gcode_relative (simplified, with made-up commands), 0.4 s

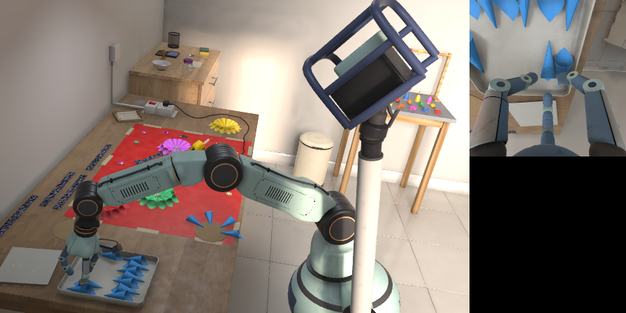R 644 178 797, 11 0 -99, 46 88 5, 38, tips 0 -27 147, 23 13 146, -24 14 147. Base. Camera 218 1137 1722, 4 -89 -45, -99 -11 13

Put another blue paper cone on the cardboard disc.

G91 G1 X-2.3 Y-8.9 Z-11.7 A0.4 B-0.2 C-2.1 S38.2
